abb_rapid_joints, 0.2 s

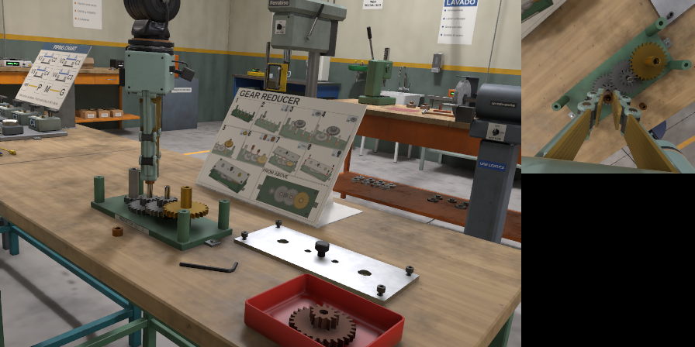R joints 7 25 124 0 31 38, 620 -73 110, 0 0 -100, -72 -70 0, 18. Torso joints 81. Base. Camera 37 -883 356, 74 63 -24, 66 -75 7
MoveAbsJ [7.1,24.9,124.4,0.1,30.5,38.5], vmax, fine, tool0;
g_MoveTo 18.2;
Set_torso [81.1];
Set_base [0.0,0.0,0.0];

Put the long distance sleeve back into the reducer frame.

MoveAbsJ [7.1,25.3,124.6,0.1,30.0,38.5], vmax, fine, tool0;
g_MoveTo 0.0;
Set_base [-0.1,-0.1,0.0];
